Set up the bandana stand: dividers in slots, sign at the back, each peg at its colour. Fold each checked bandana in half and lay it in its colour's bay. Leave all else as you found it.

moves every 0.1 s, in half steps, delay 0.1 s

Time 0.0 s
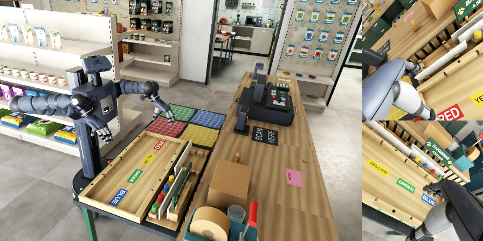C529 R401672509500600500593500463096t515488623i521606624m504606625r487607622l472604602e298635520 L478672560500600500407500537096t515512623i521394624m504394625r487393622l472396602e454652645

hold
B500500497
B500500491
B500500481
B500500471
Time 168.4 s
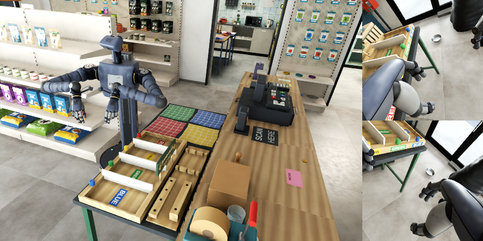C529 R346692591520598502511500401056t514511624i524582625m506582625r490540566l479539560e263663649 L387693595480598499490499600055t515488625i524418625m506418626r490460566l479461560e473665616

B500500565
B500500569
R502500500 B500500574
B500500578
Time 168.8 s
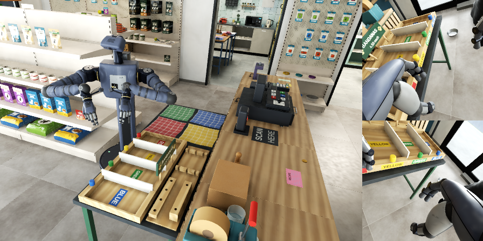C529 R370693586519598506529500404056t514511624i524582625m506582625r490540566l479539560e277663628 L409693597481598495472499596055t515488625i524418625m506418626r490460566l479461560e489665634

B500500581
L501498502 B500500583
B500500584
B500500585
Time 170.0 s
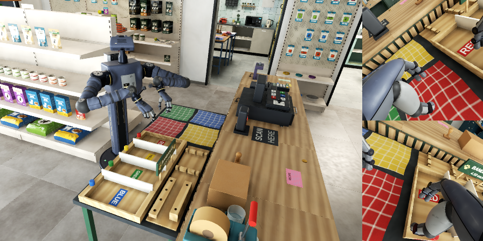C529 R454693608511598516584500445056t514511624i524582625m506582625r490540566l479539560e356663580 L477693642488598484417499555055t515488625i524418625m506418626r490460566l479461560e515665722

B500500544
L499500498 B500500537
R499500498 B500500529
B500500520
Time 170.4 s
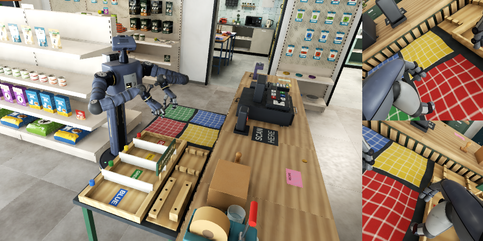C529 R468693619508598518591500457056t514511624i524582625m506582625r490540566l479539560e375663577 L486693655491598482410499543055t515488625i524418625m506418626r490460566l479461560e512665740

R497500497 B500500511
L499498498
hold
L498500500
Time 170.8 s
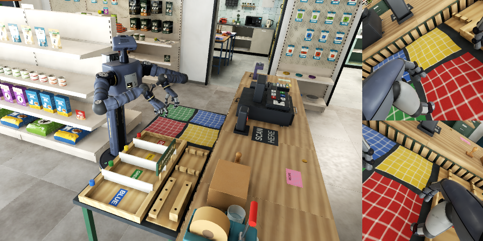C529 R471693622507598518592500461056t514511624i524582625m506582625r490540566l479539560e380663577 L488693659492598482408499540055t515488625i524418625m506418626r490460566l479461560e511665745

hold
hold
hold
R500508500 L500508500
R500518500 L500518500
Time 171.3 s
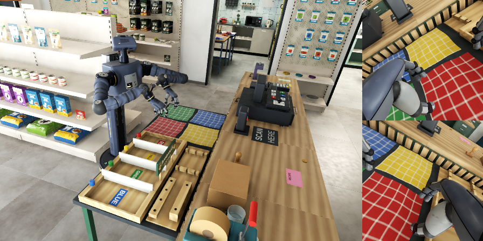C529 R471693622508598518592500461056t514511624i524582625m506582625r490540566l479539560e379663577 L488693659492598482408499540055t515488625i524418625m506418626r490460566l479461560e511665744

R500532502 L500532502
R501544502499500498500 L501544502499500498500
R501560502 L501560502
R501568502 L501568502499500498500
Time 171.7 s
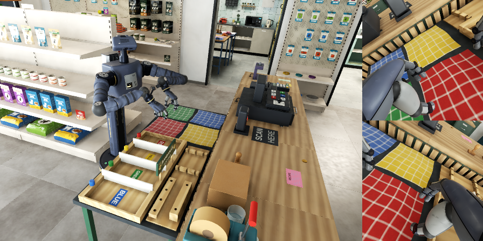C529 R471699622508598518592499461056t514511624i524582625m506582625r490540566l479539560e378666578 L488699659492598482408500540055t515488625i524418625m506418626r490460566l479461560e510669746

R501574502499500498500 L501572502499500498500
R501572502 L501572502499500498500e490528516
R501564502 L501564504499500498500e491522512
R501554502500500498500 L501554502
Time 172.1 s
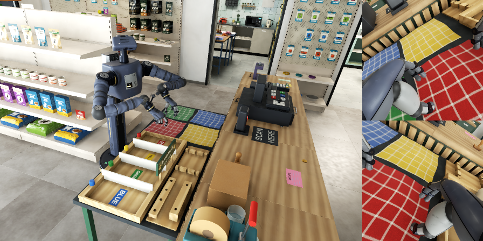C529 R472714622509598517592498461056t514511624i524582625m506582625r490540566l479539560e376674579 L488714660494598481408502540055t515488625i524418625m506418626r490460566l479461560e508676749

R500542502e495514505 L500542502
R500530500 L500530500500500498500
R500520498 L500522500
R500516502 L500516500
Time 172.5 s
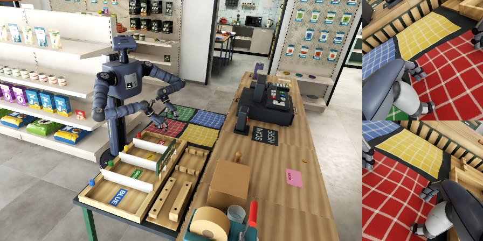C529 R472723622510598517592497461056t514511624i524582625m506582625r490540566l479539560e375678581 L488724660495598481408503540055t515488625i524418625m506418626r490460566l479461560e506680751

R500512502 L500512500
R500510500 L500510500
R500508500 L500506500
R500504500 L500504500
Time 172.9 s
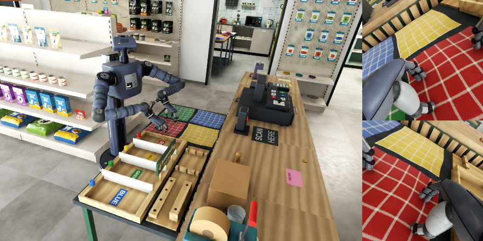C529 R472727623510598517592497461056t514511624i524582625m506582625r490540566l479539560e375679581 L489727660495598481408503540055t515488625i524418625m506418626r490460566l479461560e505681751

hold
Rt501500500
hold
Lm500499499
hold
R500502500 L500506500
R500506500 L500510500
Lt500501500m500501501
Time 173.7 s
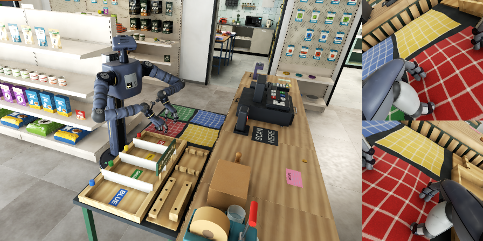C529 R472727623510598517592497461056t515511624i524582625m506582625r490540566l479539560e375679581 L488727660495598481408503540056t515488624i524418625m506417625r490460566l479461560e505681751

hold
hold
Rt500509500i500492500m500492500 Lt500492500i500508500m500508500
Rt500512500i500488500m500488500 Lt500488500i500512500m500512500
Ri500488500 L500510502500500500500i500512500
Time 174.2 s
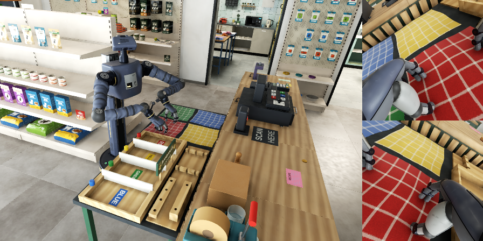C529 R472727623510598517592497461051t515513624i524578626m506579625r490540566l479539560e375679581 L488727660495598481408503540053t515488624i524422625m506419625r490460566l479461560e505681752

Rt500510500i500495500m500495500 Lt501500500i500505500m500507500
Rt500504500i500497500m500495500 Lt500501500i500503500m500505500
R502506499t500504500 L502510499t500495499m500503499
Rt500502499m500499500 Lt501485498i499506499m499505498r500499498l500500498
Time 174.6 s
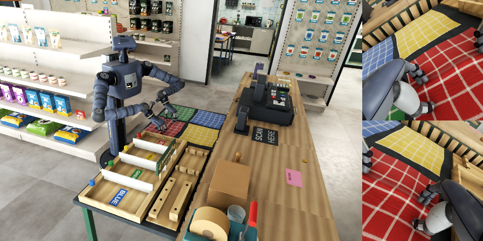C529 R472727623510598517592497461035t515520625i524569625m506572625r490540566l479539560e375679581 L488727660495598480408503540043t515487625i524431625m507428625r490460566l479461560e505681752

Rt500511498i500495499m500496499r500500499l500501498 L500510500t502476496i499509498m499509497r500500497
Rt501519496i499491498m500492498r500500497l500500497 Lt502475495i499509497m499509497l501500497
R500506500500500500500t502521494i499489497m499489496l501500497 Lt501479496i499509498m500508498r500500497
Rt501515496i499492498m499490497r500500497l501500497 Lt500489498i499508499m500507499r500500497l501500498
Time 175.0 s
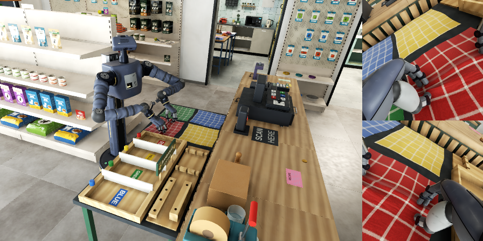C529 R472727622511598517592497461016t516534622i523562624m507568624r490540564l479539558e375680581 L489727660495598481408503540013t517466621i523439623m506436622r490460563l479460557e505682752

Rt499488503i501508502m500503502r500500502l500500502 Lt500496500r500500497l500500498
Rm501508504r500500502 Lt500502501i500503500m500503501r500500497l500500498
Rm501510504 Lt499505502i500502501m500501502l500500498
R502502499t499492501m500509503r500501502 Lt499506502m500500502r500499497l500499498
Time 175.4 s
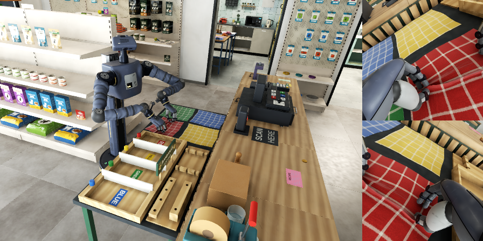C529 R472727623511598517592497461020t515530623i524567625m506564624r490540565l479539559e375680581 L488727660495598480408504540004t516462621i523444623m506442622r491460559l479460554e505682752

Rt499493501m500509503 Lt499505502r499499499
R500500500 L500500500500500500500r499498500
Rt500494502m500508503
Rm500507503 Li501501500m500500501r500499501l500500501
